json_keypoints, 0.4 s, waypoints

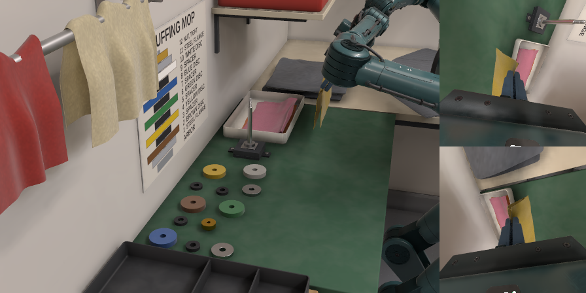R 421 -237 169, 52 0 -85, -85 0 -52, 3. L 419 -46 164, 51 1 -86, 86 -1 51, 2. Base. Camera 255 1420 700, 27 -85 -44, -95 -30 -1
{"right": {"points": [358.7, -237.4, 271.0, 430.9, -237.0, 174.6, 411.5, -237.0, 162.7]}, "left": {"points": [358.1, -46.5, 267.4, 428.9, -45.9, 169.9, 409.9, -45.6, 158.6]}, "base": [0.0, 0.0, 0.000]}

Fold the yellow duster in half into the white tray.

{"right": {"points": [388.6, -236.0, 259.4, 478.3, -235.7, 179.0, 463.8, -235.8, 165.3]}, "left": {"points": [387.4, -45.1, 255.6, 476.2, -44.8, 174.3, 461.3, -44.7, 160.6]}}
